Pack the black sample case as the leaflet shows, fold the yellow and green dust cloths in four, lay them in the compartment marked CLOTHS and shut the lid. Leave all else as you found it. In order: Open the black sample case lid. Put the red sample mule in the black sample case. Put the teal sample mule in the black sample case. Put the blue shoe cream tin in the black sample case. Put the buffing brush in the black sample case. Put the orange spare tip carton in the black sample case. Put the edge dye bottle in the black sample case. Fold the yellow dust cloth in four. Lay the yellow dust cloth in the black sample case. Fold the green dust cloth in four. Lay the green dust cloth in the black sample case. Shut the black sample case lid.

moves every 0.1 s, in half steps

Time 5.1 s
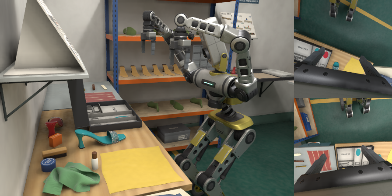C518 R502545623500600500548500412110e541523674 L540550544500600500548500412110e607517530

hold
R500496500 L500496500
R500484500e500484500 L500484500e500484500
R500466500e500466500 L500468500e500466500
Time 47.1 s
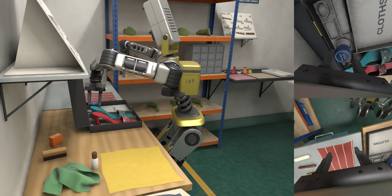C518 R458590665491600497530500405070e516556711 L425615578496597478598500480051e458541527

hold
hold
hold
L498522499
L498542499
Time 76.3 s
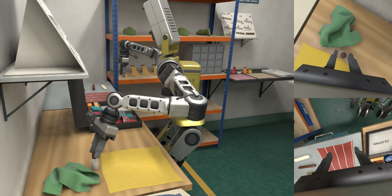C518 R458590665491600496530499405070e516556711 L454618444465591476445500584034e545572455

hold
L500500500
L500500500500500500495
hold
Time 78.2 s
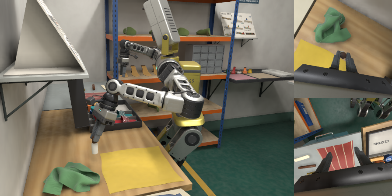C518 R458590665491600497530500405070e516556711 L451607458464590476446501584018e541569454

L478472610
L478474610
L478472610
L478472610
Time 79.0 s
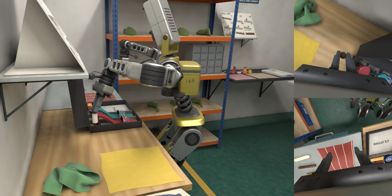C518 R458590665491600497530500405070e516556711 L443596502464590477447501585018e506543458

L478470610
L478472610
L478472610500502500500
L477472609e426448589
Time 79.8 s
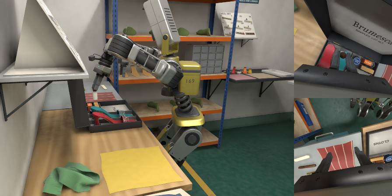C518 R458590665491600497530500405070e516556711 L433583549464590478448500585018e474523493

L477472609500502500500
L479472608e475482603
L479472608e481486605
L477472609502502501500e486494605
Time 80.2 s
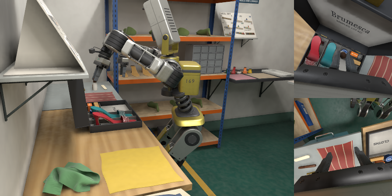C518 R458590665491600497530500405070e516556711 L428576575464591478449501586018e468520516

L477478609502504501500
L471498606502506501500
L464522599501510503500
L458556577501514503500
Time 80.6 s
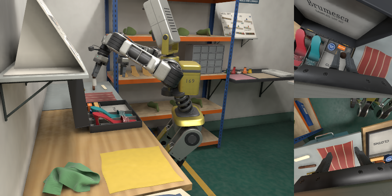C518 R458590665491600497530500405070e516556711 L421578598463591480453500589018e466523538

L457584554501516503500
L458600533500518500500
L459604520500518500500
L465590512502516501500
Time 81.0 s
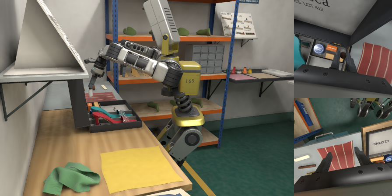C518 R458590665491600497530500405070e516556711 L413599605461591485464501593018e462536547

L475568507502512501500
L486536504
hold
hold
L499500497
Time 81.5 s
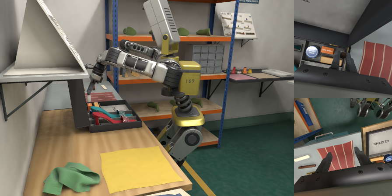C518 R458590665491600497530500405070e516556711 L411605606460591487468500595018e461541548

hold
hold
hold
L499516497
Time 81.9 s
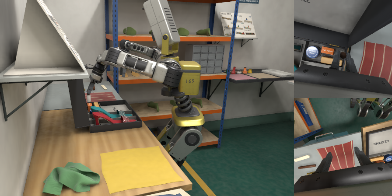C518 R458590665491600496530499405070e516556711 L410605605460591487468500595018e461541548

L496532495
L498538496
L498534499
L500528500500502500500
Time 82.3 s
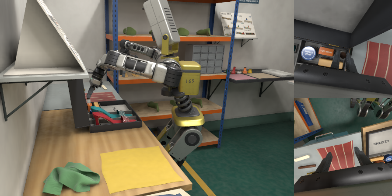C518 R458590665491600497530499405070e516556711 L410613605460591487468500595018e460545548

L500522500
L500516500
L500514500
L500508500
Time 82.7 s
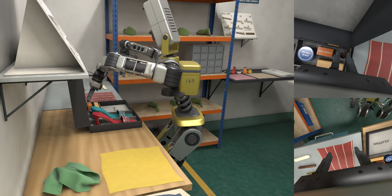C518 R458590665491600497530499405070e516556711 L410616605460591487469500595018e460547548

hold
hold
R501500475501520498497 L500502500500500500510
R500500452501538494500 L500496500500500500508
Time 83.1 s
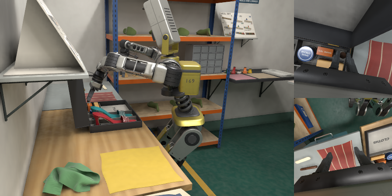C518 R458590661491600498521500402067e514555711 L410617605460591487469500595028e460547548

R499500437502546492496 L500470500500502500500
R499500433500548493496 L502440497500506500500
R502498432500550493500 L523430476501520498500
R500498431500552493497 L546434448500536496503
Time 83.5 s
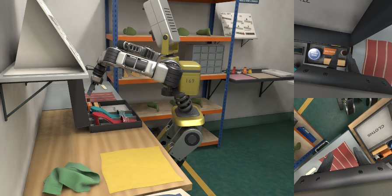C518 R458590649496600500490500400063e500553706 L412607603459591490475500597026e460540543

R499500430498552492500 L560442424500550493500
R500500431498550492497e444482465 L564450412500558493500e516450357
R500500431495550493500 L558466416500562493500
R500498431495552493500 L549478422498564492504
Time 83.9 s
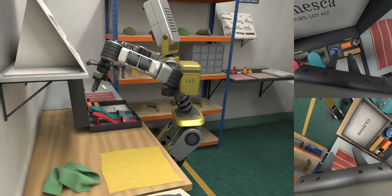C518 R458589632502600498450500413057e487550699 L426595584463593508521500598033e462530514

R499500430495552493500 L540488426498566492500
R499500430494550494495 L536490429498566492500
R500498428493550496500 L536492429495564493500
R499498430493550496497 L536492429494564494504
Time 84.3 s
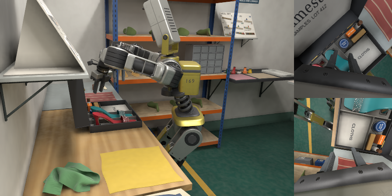C518 R458589617505600493422500438049e477548690 L434593569475594521564500577037e469534491

R499500430493550496500 L537492427494564494500
R497500429493552496500e470482460 L537492427494564494500
R497498429493552496500 L537492427493564496500
R497498429492550498495 L537490427493566496504
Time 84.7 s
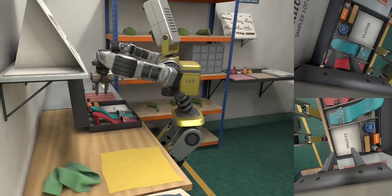C518 R457589604505599487406500467049e470545681 L441591555487596525589500545037e479539476

R497500429491550499500 L536490426492566498500e544514456
R496500431491550499500 L536490426492564498500e544512460
R496500438491546499500 L532492433492558498500e541508466
R496500447493540500500 L526494443494548499500
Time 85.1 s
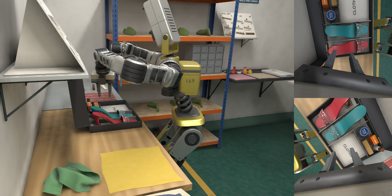C518 R456589588499598480400500505044e465542671 L449589538501597523600500496041e489542467

R497498468496524500500 L514496469496528500500
R500498488497508501497 L506498490
R500500500497500501497 L500500500500502500500
hold
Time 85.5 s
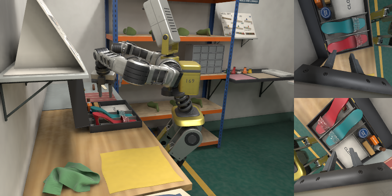C518 R456589585497598478401500512041e464541669 L450589535503598522599500487041e491543465

hold
hold
B499500498
B497500491
B494500481
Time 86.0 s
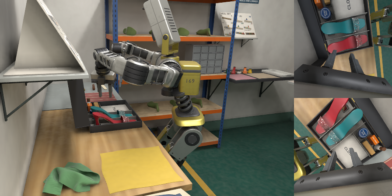C518 R457589586497598478401500513041e465542670 L450589536503598522599500486041e490543466

B491500470
L501500503 B487500460
B484501452
B482501444
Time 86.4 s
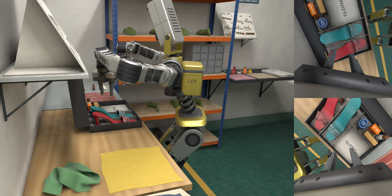C518 R463589595494598479403500524041e481542677 L451589547505598521597500475041e483543472

R502500501 L500500500 B480501437
R501500503 B478501430
R501500503500502500500 B476502425
B475502422
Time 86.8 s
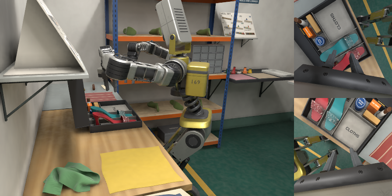C518 R476589611490598480410500544041e511542688 L455589565510598520590500456041e471543486

L500500500 B475502420
B475502419
B474502419
B475502420
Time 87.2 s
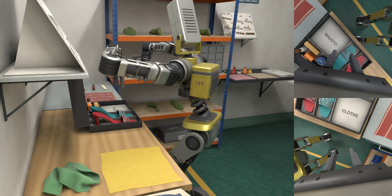C518 R496589625486598483423500564041e548542691 L464589586514598517577500436041e460543505

B476502423
B477502428
B479501434
B481501440
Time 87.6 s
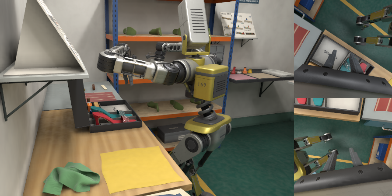C518 R516589632482598487439500579041e581542686 L476589601517598513561500421041e455543523

R498500499 B483501447
B486501456
L499500497 B489500466
B492500475
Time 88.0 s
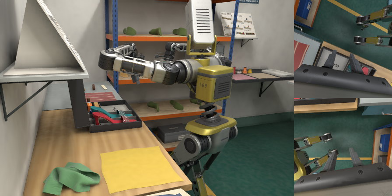C518 R529589635481598489451500587041e601542679 L486589610519598511550500413041e454543535

B496500485
R498500499501498498500 L498500499 B498500496
B493500508
R498500499500500500500 B483500520
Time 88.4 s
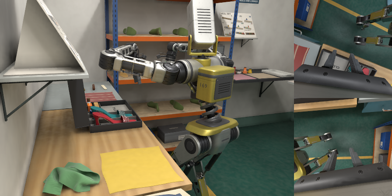C518 R532589635481598490452500588041e604541677 L488589611519598510548500412041e455543536

B472499533
L502498497 B461498544
B452498554
L500498496 B445497563
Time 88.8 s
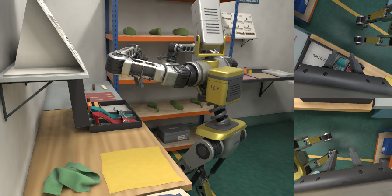C518 R533589616482598487441500581041e599542667 L492589586518598513559500419041e469543508

R499498497 B440496570
B437495575
B434495577
B434495578
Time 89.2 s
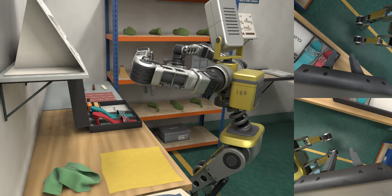C518 R541589584486598484425500566041e594541649 L507589546515598517575500434041e502543465

B435496576
B438496573
B443496567
B450497559
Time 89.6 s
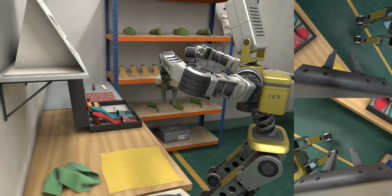C518 R555589555489598481412500548041e593541630 L531589510510598520588500452041e543543431

B458498549
R499502502 L499502502 B467499539
B477499527
L498502503 B488500514
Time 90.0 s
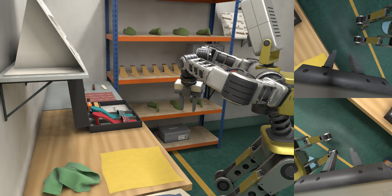C518 R566589541491598480407499538041e594541620 L547589495508598521592500462041e569543416

R498502503 B499500507
B510500511
L497500501 B520500523
R498500499 L498500499 B529501537
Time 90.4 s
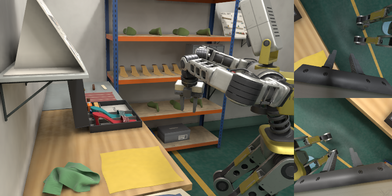C518 R562589539492598480406499534041e587542618 L546589491507598521594500466041e570543414

B537502549
R498500496 B544503558
B550503566
B555504572
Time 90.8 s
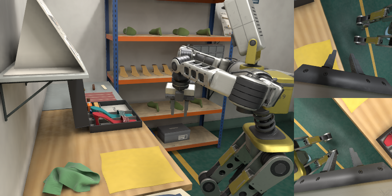C518 R542589526496598479402500517041e553541609 L533589477504598522598500483041e570543405

B559504576
L499502497 B560504577
B559504576
B556504573
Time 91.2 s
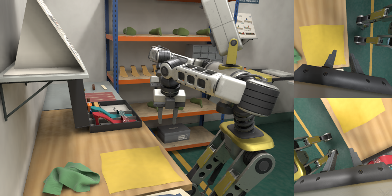C518 R517589505501598478400500495041e509541588 L520589454499598522600500505041e573543393

B552504568
B547503561
L502498501 B540502553
B532501542
